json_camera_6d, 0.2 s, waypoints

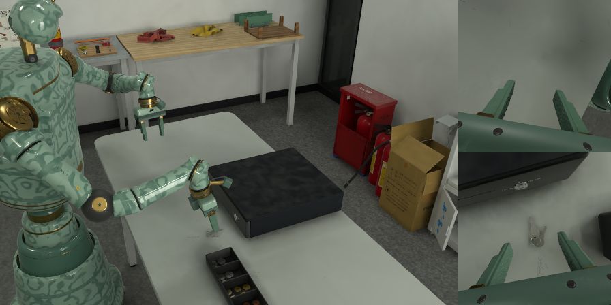R -59 219 1407, 20 80 57, 40 46 -79, 70. L -296 -68 1709, 10 93 36, -84 27 -47, 60. Base. Camera 1713, 0 -86 -51
{"right": {"position": [-0.059, 0.219, 1.407], "rotation": [0.895, -0.384, 0.225, 0.397, 0.463, -0.792], "gripper": 0.070}, "left": {"position": [-0.296, -0.068, 1.709], "rotation": [0.538, 0.250, -0.805, -0.837, 0.273, -0.475], "gripper": 0.060}, "base": [0.000, 0.000, 0.000]}

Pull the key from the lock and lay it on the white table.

{"right": {"position": [-0.076, 0.185, 1.378], "rotation": [0.896, -0.383, 0.225, 0.397, 0.464, -0.792], "gripper": 0.070}, "left": {"position": [-0.297, -0.068, 1.709], "rotation": [0.539, 0.251, -0.804, -0.837, 0.273, -0.475], "gripper": 0.060}, "base": [0.000, 0.000, 0.000]}
